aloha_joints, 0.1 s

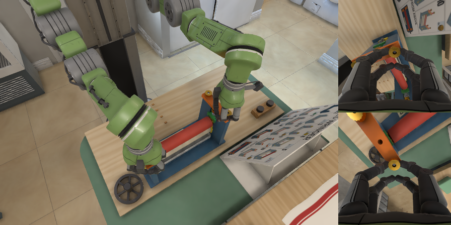R joints -5 39 24 52 113 156 60, 645 -146 230, 0 0 -100, 53 85 0, 19, tips 18 -18 146, 18 17 147, -18 8 143, -18 -6 143. L joints -5 23 67 16 131 134 -67, 620 147 232, 0 0 -100, 92 -40 0, 19, tips 19 17 147, 18 -18 147, -18 -7 143, -18 7 143. Torso joints 831. Base. Camera 851 -181 800, -48 26 -83, 51 86 -3
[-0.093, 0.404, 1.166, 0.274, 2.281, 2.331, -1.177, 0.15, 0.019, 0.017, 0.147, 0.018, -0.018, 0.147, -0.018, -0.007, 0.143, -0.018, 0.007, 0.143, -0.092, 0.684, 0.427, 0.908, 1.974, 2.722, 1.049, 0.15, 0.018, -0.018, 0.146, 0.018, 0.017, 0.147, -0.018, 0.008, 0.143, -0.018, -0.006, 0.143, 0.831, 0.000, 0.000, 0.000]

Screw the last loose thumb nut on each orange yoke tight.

[-0.083, 0.370, 1.225, 0.257, 2.266, 2.352, -1.717, 0.04, 0.018, 0.012, 0.145, 0.019, -0.008, 0.143, -0.018, -0.011, 0.144, -0.018, 0.010, 0.144, -0.083, 0.661, 0.440, 0.947, 1.890, 2.812, 1.468, 0.04, 0.018, -0.012, 0.145, 0.018, 0.009, 0.144, -0.018, 0.010, 0.144, -0.018, -0.008, 0.144, 0.828, 0.000, 0.000, 0.000]
